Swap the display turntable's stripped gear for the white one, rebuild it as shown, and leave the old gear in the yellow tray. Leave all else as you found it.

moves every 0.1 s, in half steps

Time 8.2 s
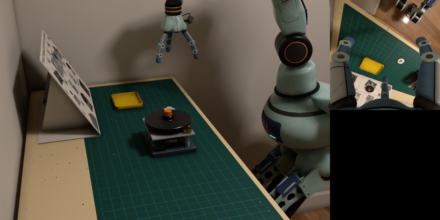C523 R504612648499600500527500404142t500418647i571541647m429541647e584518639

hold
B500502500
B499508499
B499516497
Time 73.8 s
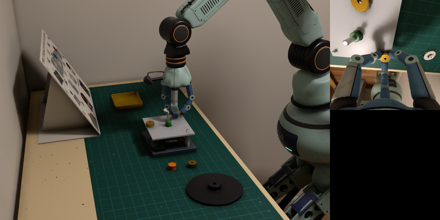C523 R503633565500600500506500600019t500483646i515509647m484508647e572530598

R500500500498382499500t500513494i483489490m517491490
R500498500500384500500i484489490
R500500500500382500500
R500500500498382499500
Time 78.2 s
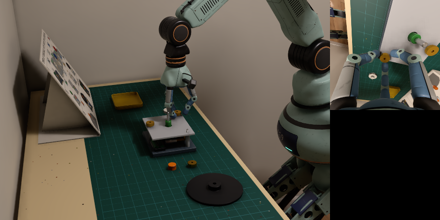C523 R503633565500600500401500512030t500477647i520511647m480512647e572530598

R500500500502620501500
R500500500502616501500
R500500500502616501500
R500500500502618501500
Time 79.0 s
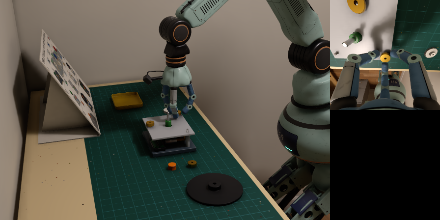C523 R503633565500600500533500594028t500478647i519511647m481511647e572530598

R500502500502610501500t500506500m504497500
R500502500502570501500t500501500i498499499m502499500
Rt500506497i491496496m506497497
R502500501t500510495i485493492m512493494
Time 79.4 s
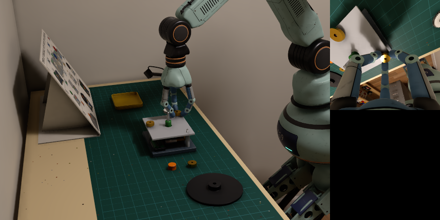C523 R503633565500600500577500564021t500482647i517509647m484510647e572530598

R502500501500500500500t500514493i481490489m516490490
hold
R500498500500492500500t500511495i485493492m513493493
R500498500500450500500t500509496i487494494m510495495
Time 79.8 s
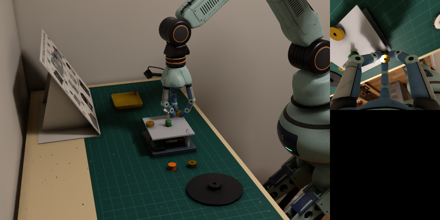C523 R503634566500600500571500570019t500483647i515509647m484508646e572530598

R501498498498406499500
R501498498498388499500t500510495i487493493m512494494
R502498501498382499500t500511495i485491492m513493493
R502498501500382500500t500512494i484490491m515492492
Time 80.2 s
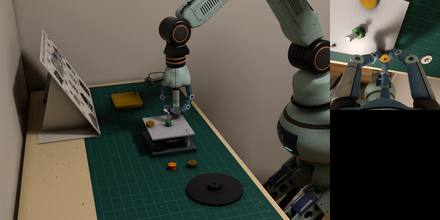C523 R503633565500600500506500600019t500483646i515509647m484509646e572530598

R500498500500384500500t500513494i483490490m516492492
R500498500498382499500
R500498500498382499500
R500498500500382500500
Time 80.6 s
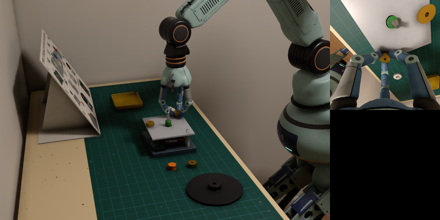C523 R504633565500600500420500560019t500483646i515509647m484509646e572530598

R500498500500380500500
R500498500498380499500
R499498502500382497500
R499498502500382500500
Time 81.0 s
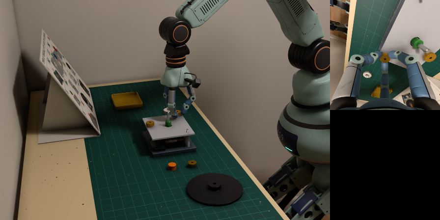C523 R504633566500600500403500474019t500483647i515508647m484508646e572530598

R500498500498382499500
R500498500498382499500
R498498499500384500500
R498498499500382500500
